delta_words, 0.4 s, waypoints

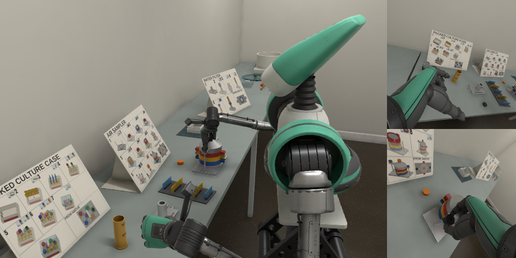R 50 700 1544, 2 100 0, -13 0 99, 11, tips 18 29 124, 15 65 125, 6 45 62, -10 43 56, -22 42 51. L -83 586 809, 15 57 81, 98 1 -18, 68, tips 15 9 124, 15 -103 125, 6 -44 74, -10 -40 66, -21 -39 60. Base. Camera 828, 0 36 93, 100 1 0

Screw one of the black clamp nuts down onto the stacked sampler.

R left 4 near 1 ccw 11 open 1t500499500i500501500m500500500r500500500l500500500 L away 1 close 1t500500500i500500500m500500500r500500500l500500500 B500500500
